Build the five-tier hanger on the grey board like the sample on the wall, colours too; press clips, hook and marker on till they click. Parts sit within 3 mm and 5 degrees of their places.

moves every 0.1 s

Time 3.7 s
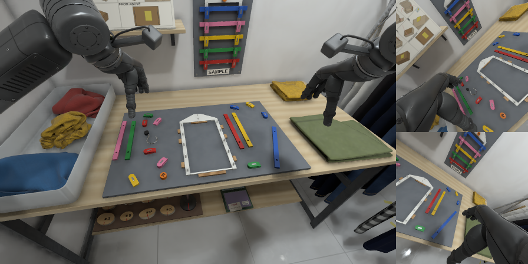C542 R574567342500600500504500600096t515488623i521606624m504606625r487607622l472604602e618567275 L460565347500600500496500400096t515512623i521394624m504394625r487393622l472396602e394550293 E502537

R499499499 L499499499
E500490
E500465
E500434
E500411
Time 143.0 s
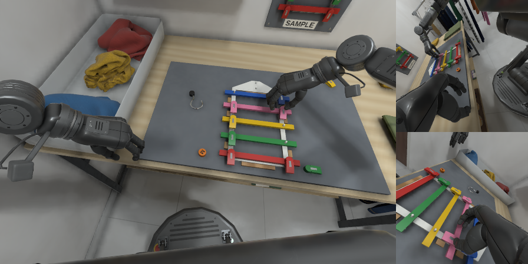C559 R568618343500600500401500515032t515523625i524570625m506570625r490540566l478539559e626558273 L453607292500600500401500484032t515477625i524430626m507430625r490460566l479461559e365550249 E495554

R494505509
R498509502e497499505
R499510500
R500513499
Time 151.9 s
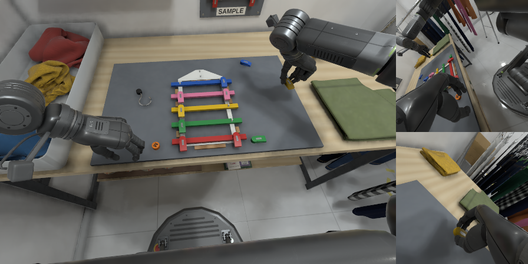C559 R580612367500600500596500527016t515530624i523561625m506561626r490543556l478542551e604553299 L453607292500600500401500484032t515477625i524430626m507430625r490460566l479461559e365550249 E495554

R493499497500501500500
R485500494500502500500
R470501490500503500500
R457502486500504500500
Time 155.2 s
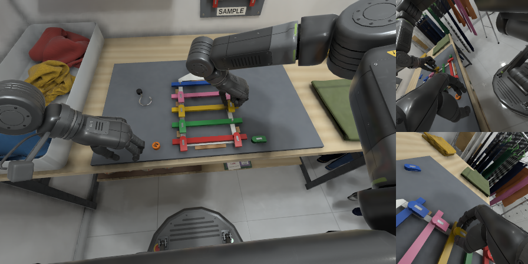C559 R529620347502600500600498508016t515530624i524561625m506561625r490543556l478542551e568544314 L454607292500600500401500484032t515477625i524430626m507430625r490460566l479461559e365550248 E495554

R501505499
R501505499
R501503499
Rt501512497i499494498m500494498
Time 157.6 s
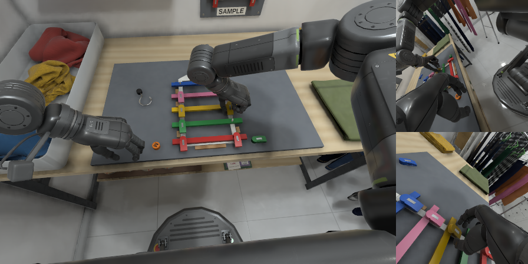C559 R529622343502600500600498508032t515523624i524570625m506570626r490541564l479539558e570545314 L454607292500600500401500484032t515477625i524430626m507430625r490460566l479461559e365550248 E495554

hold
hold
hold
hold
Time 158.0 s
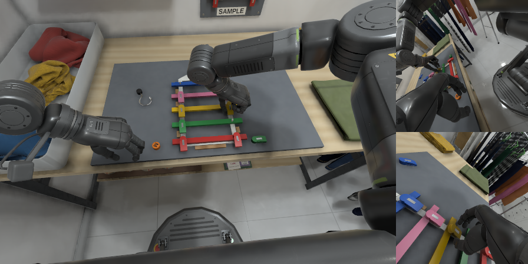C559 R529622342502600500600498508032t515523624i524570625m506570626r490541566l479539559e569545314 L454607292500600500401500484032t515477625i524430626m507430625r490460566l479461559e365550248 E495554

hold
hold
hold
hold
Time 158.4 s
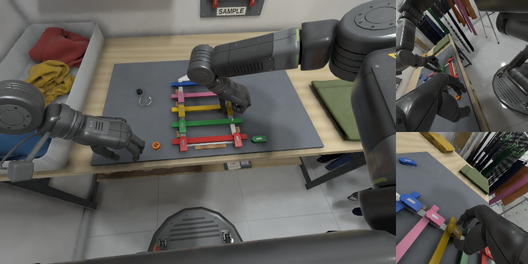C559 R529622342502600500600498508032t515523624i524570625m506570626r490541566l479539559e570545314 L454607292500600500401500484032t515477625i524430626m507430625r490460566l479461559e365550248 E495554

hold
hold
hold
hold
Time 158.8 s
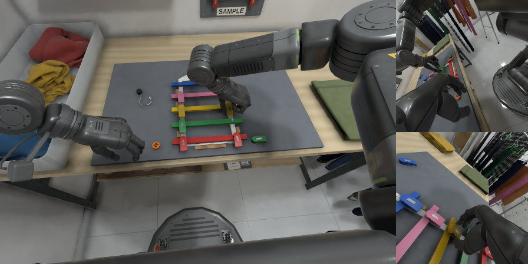C559 R529622342502600500600498508032t515523624i524570625m506570626r490541566l479539559e570545314 L454607292500600500401500484032t515477625i524430626m507430625r490460566l479461559e365550248 E495554

hold
hold
hold
hold
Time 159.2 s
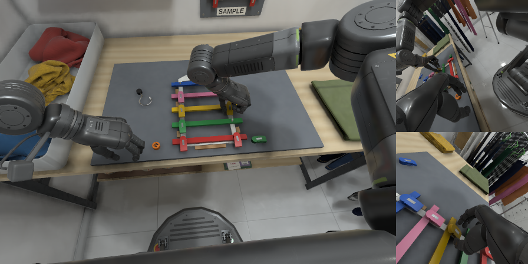C559 R529622342502600500600498508032t515523624i524570625m506570626r490541566l479539559e570545314 L454607292500600500401500484032t515477625i524430626m507430625r490460566l479461559e365550248 E495554

hold
hold
hold
hold
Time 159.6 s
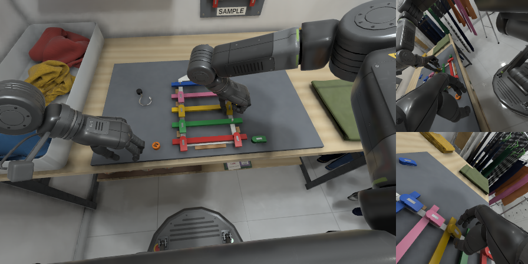C559 R529622342502600500600498508032t515523624i524570625m506570626r490541566l479539559e570545314 L454607292500600500401500484032t515477625i524430626m507430625r490460566l479461559e365550248 E495554

hold
hold
hold
hold
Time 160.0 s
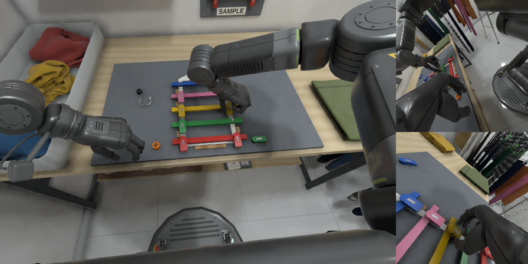C559 R529622342502600500600498508032t515523624i524570625m506570626r490541566l479539559e570545314 L454607292500600500401500484032t515477625i524430626m507430625r490460566l479461559e365550248 E495554

hold
hold
hold
hold
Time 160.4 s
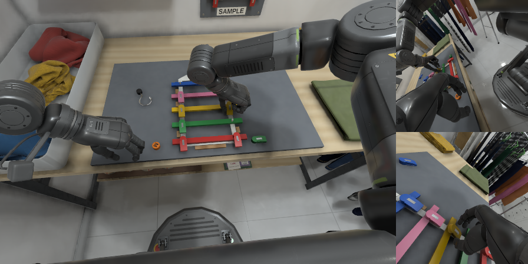C559 R529622342502600500600498508032t515523624i524570625m506570626r490541566l479539559e570545314 L454607292500600500401500484032t515477625i524430626m507430625r490460566l479461559e365550248 E495554

hold
hold
hold
hold
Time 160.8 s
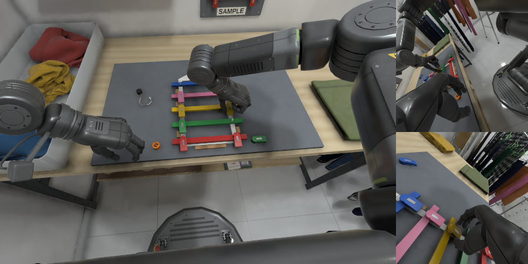C559 R529622342502600500600498508032t515523624i524570625m506570626r490541566l479539559e570545314 L454607292500600500401500484032t515477625i524430626m507430625r490460566l479461559e365550248 E495554

hold
hold
hold
hold
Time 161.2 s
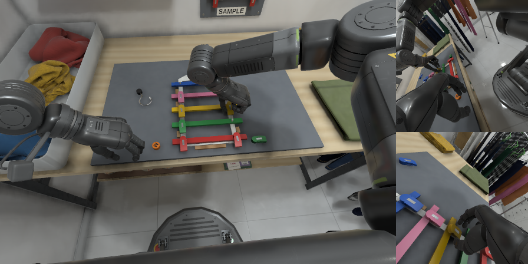C559 R529622342502600500600498508032t515523624i524570625m506570626r490541566l479539559e570545314 L454607292500600500401500484032t515477625i524430626m507430625r490460566l479461559e365550248 E495554

hold
hold
hold
hold
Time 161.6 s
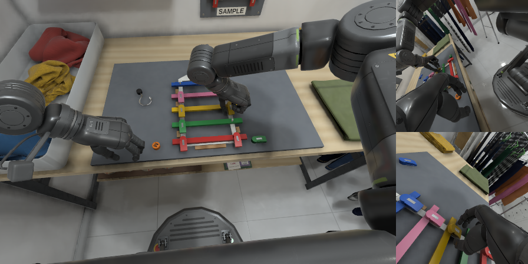C559 R529622342502600500600498508032t515523624i524570625m506570626r490541566l479539559e570545314 L454607292500600500401500484032t515477625i524430626m507430625r490460566l479461559e365550248 E495554

hold
hold
hold
hold
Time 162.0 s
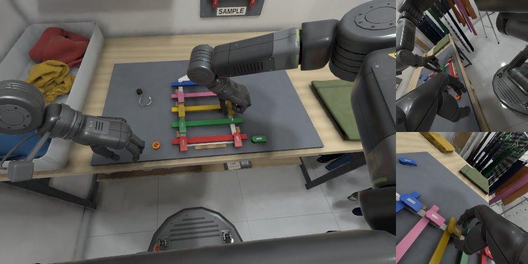C559 R529622342502600500600498508032t515523624i524570625m506570626r490541566l479539559e570545314 L454607292500600500401500484032t515477625i524430626m507430625r490460566l479461559e365550248 E495554

hold
hold
hold
hold
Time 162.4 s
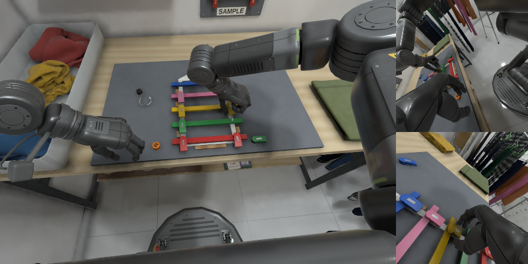C559 R529622342502600500600498508032t515523624i524570625m506570626r490541566l479539559e570545314 L454607292500600500401500484032t515477625i524430626m507430625r490460566l479461559e365550248 E495554

hold
hold
hold
hold
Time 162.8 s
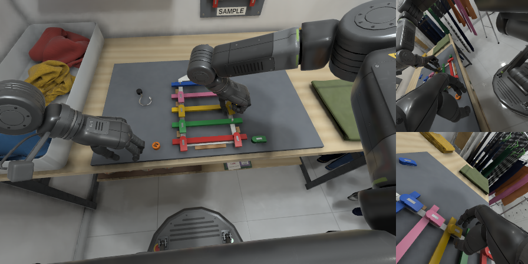C559 R529622342502600500600498508032t515523624i524570625m506570626r490541566l479539559e570545314 L454607292500600500401500484032t515477625i524430626m507430625r490460566l479461559e365550248 E495554

hold
hold
hold
R501495499
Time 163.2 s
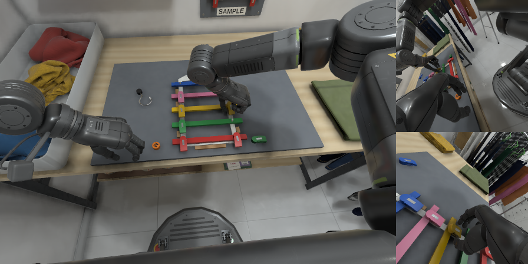C559 R529622342502600500600498508032t515523624i524570625m506570626r490541566l479539559e570545314 L454607292500600500401500484032t515477625i524430626m507430625r490460566l479461559e365550248 E495554

R502490500
R504487503e501491499
R508488506e504490498
R512492511499501501500
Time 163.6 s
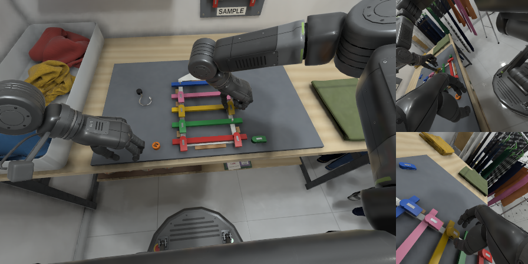C559 R530618344502600500600498508032t515523624i524570625m506570626r490541566l479539559e571542314 L454607292500600500401500484032t515477625i524430626m507430625r490460566l479461559e365550248 E495554

R515497514499500502500
R512502511
R507505505
R502505502
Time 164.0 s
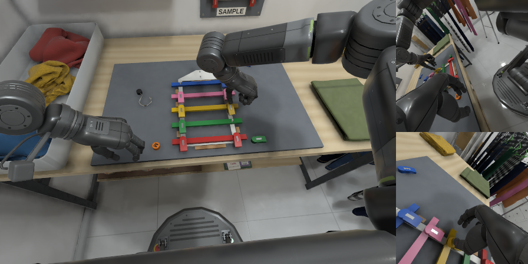C559 R534619348500600499600500508032t515523624i524570625m506570626r490541566l479539559e573543313 L453607292500600500401500484032t515477625i524430626m507430625r490460566l479461559e365550248 E495554

R501503502
R501501502
hold
R501500500
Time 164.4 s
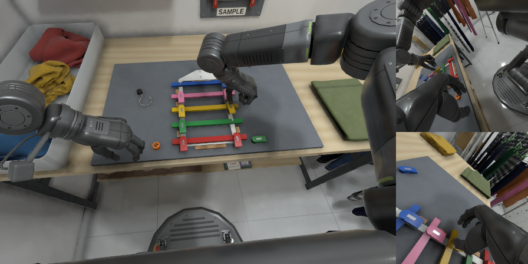C559 R535619349500600499600500508031t514524624i524570625m506570626r490541566l479539559e573543313 L454607292500600500401500484032t515477625i524430626m507430625r490460566l479461559e365550249 E495554

hold
Rt502499500
hold
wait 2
R501494499
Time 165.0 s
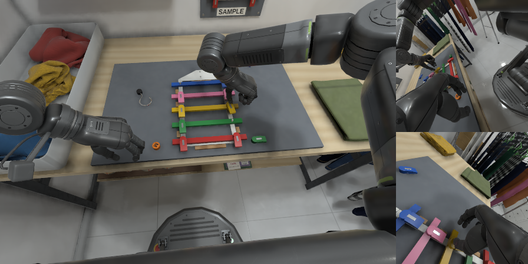C559 R535619349500600499600500508032t515523624i524570625m506570626r490541566l479539559e573543313 L454607292500600500401500484032t515477625i524430626m507430625r490460566l479461559e365550249 E495554

R500489498
R495488493
R489492486t499500500
R486495482
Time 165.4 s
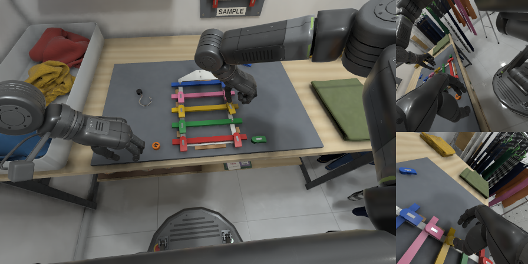C559 R532616347500600499600500508032t516523624i524570625m506570626r490541566l479539559e573542313 L453607292500600500401500484032t515477625i524430626m507430625r490460566l479461559e365550248 E495554

R487496483e490491501
R492499489501500500500e491488500
R497501495e493491500
Re496496500
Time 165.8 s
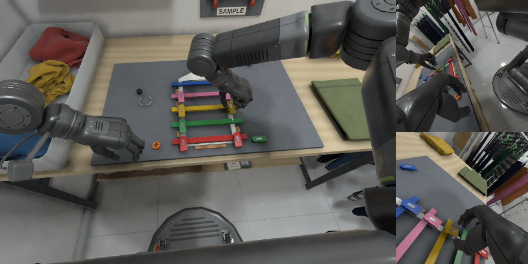C559 R528615342500600500600500508032t515523624i524570625m506570626r490541566l479539559e569538313 L454607292500600500401500484032t515477625i524430626m507430625r490460566l479461559e365550248 E495554

hold
hold
hold
hold
R501504499500499500500
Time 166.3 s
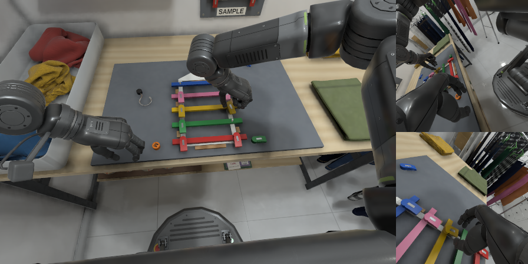C559 R528616342500600500600500508032t515523624i524570625m506570626r490541566l479539559e569538313 L454607292500600500401500484032t515477625i524430626m507430625r490460566l479461559e365550249 E495554

R501508499500499501500
R500512499
R501511499
R501509499
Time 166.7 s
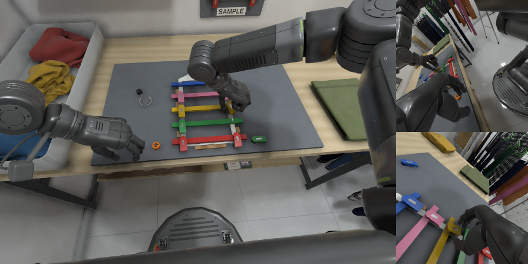C559 R528620342499600500600501509032t515523624i524570625m506570626r490541566l479539559e569540314 L454607292500600500401500484032t515477625i524430626m507430625r490460566l479461559e365550249 E495554

R501505500500500500500
hold
R501500499
hold
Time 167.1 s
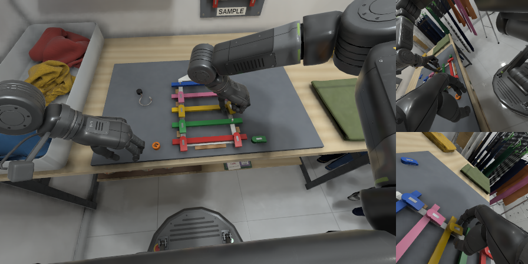C559 R528622342500600500600500509032t515523624i524570625m506570626r490541566l479539559e569541314 L454607292500600500401500484032t515477625i524430626m507430625r490460566l479461559e365550248 E495554

hold
hold
R503501501500506500500
R504503502500510500500
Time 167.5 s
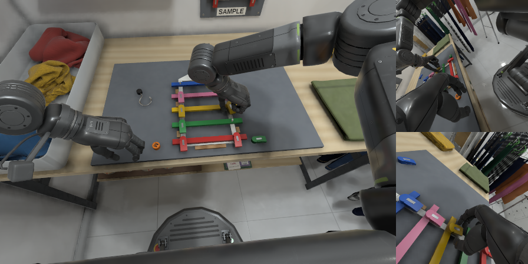C559 R529622343500600500600500504032t515523624i524570625m506570626r490541566l479539559e569542314 L454607292500600500401500484032t515477625i524430626m507430625r490460566l479461559e365550249 E495554

R501503501500509500500
R496500499
R495499498
R496499498
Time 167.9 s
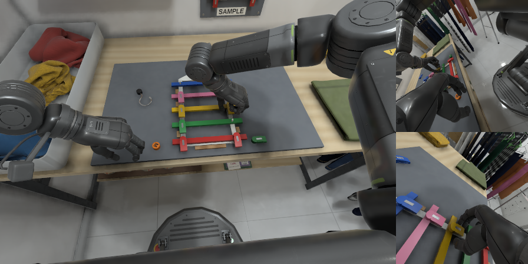C559 R527623343500600500600500499032t515523624i524570625m506570626r490541566l479539559e567543314 L454607292500600500401500484032t515477625i524430626m507430625r490460566l479461559e365550248 E495554

hold
R501499500
R504499500
R506499500
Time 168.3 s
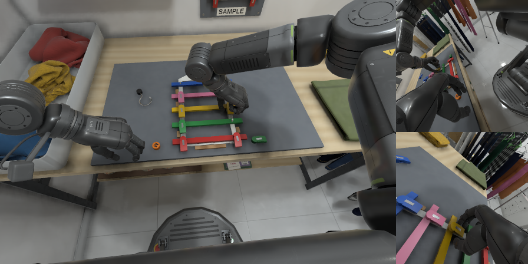C559 R528623343500600500600500499032t515523624i524570625m506570626r490541566l479539559e567543315 L454607292500600500401500484032t515477625i524430626m507430625r490460566l479461559e365550248 E495554

hold
hold
hold
R501494499
R502489500
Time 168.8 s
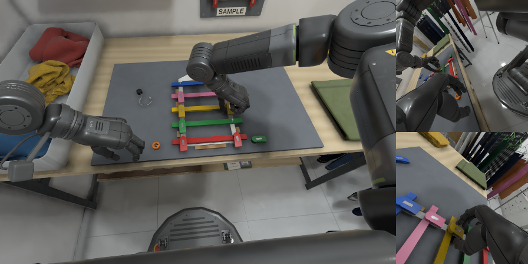C559 R528623343500600500600500499032t515523624i524570625m506570626r490541566l479539559e568543314 L454607292500600500401500484032t515477625i524430626m507430625r490460566l479461559e365550248 E495554

R505486503
R508487506
R513491511e506493498
R515497514e506495498
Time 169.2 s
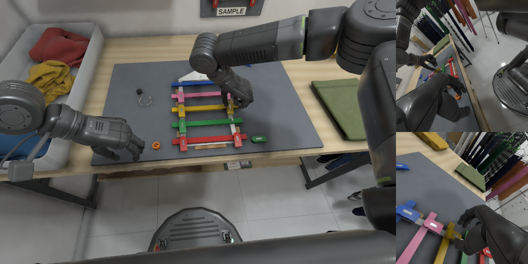C559 R530618345500600500600500499032t515523624i524570625m506570626r490541566l479539559e570540314 L454607292500600500401500484032t515477625i524430626m507430625r490460566l479461559e365550249 E495554

R513502511
R507505506
R503508501
R501511499
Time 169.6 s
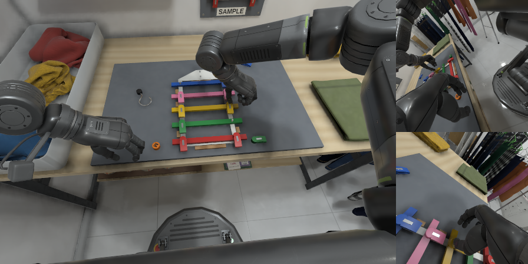C559 R534619349499600500600501499032t515523624i524570625m506570626r490541566l479539559e571541313 L453607292500600500401500484032t515477625i524430626m507430625r490460566l479461559e365550248 E495554

R501513498
R502515498
R503515499
hold
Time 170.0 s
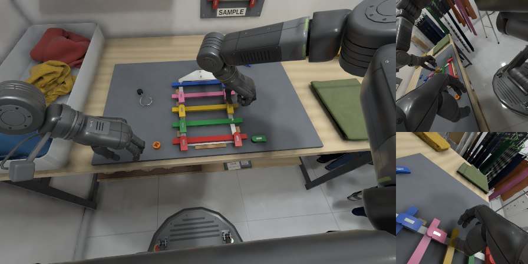C559 R534620350498600501600502499031t514525623i524570625m506570626r490541566l479539559e572542315 L454607292500600500401500484032t515477625i524430626m507430625r490460566l479461559e366550250 E495554

Rt501498502
hold
Rt501497502
R502509498t502497502
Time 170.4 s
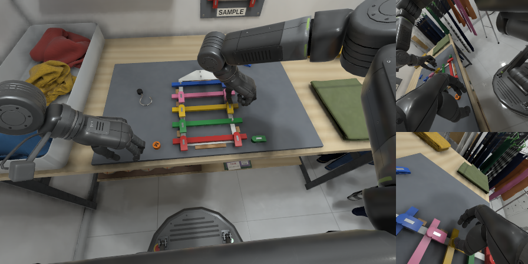C559 R534620350497600501600503499031t514525624i524570625m506570626r490541566l479539559e572542314 L454607292500600500401500484032t515477625i524430626m507430625r490460566l479461559e366550250 E495554

R502499498
R501492498499497497500
R498488497500493498500t501497501
R494486493500485499500t500500499
